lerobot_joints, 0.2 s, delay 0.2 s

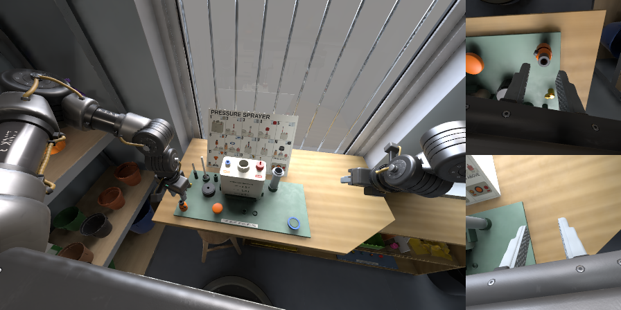R joints 115 51 -123 134 -63 -29 -12, 499 -320 232, 52 0 -86, 0 -100 0, 42. L joints 99 39 -123 126 -64 -9 158, 404 277 116, 0 1 -100, 26 97 1, 38. Torso joints 790. Base. Camera 129 15 686, 67 12 -73, 18 -98 0
{"right_j1.pos": 114.6, "right_j2.pos": 50.6, "right_j3.pos": -123.4, "right_j4.pos": 133.9, "right_j5.pos": -62.9, "right_j6.pos": -28.9, "right_j7.pos": -12.4, "right_grip.pos": 38, "left_j1.pos": 99.1, "left_j2.pos": 39.4, "left_j3.pos": -122.8, "left_j4.pos": 126.4, "left_j5.pos": -64.4, "left_j6.pos": -9.5, "left_j7.pos": 157.8, "left_grip.pos": 34, "t1.pos": 789.9, "forward.pos": 0.0, "left.pos": 0.0, "turn_left.pos": 0.0}

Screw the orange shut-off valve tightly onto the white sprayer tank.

{"right_j1.pos": 114.6, "right_j2.pos": 50.5, "right_j3.pos": -123.4, "right_j4.pos": 134.0, "right_j5.pos": -62.9, "right_j6.pos": -28.9, "right_j7.pos": -12.2, "right_grip.pos": 38, "left_j1.pos": 98.6, "left_j2.pos": 40.4, "left_j3.pos": -122.7, "left_j4.pos": 126.8, "left_j5.pos": -63.9, "left_j6.pos": -10.4, "left_j7.pos": 159.9, "left_grip.pos": 34, "t1.pos": 789.9, "forward.pos": 0.0, "left.pos": 0.0, "turn_left.pos": 0.0}
